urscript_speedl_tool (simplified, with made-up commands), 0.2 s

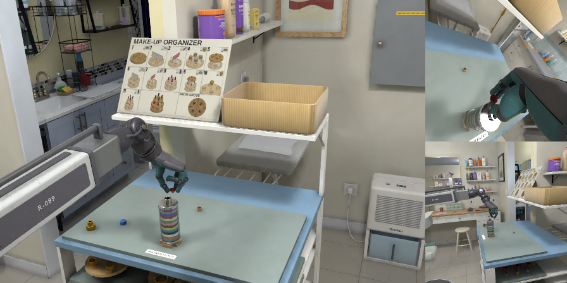R -144 587 1172, -3 100 -1, 93 3 36, 14, tips 15 33 121, 24 62 123, 6 62 123, -8 30 72, -17 31 65. Base. Camera 775, -1 35 94, 100 4 0

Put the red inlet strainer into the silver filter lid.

speedl(in_tool([-0.077, -0.077, -0.023, -0.02, 0.01, -0.23]), a=5)
rq_move(255)
set_thumb([0.000, 0.000, 0.000])
set_index([0.000, 0.000, 0.000])
set_middle([0.000, 0.000, 0.000])
set_ring([0.000, 0.000, 0.000])
set_little([0.000, 0.000, 0.000])
set_base([0.000, 0.000, 0.00])
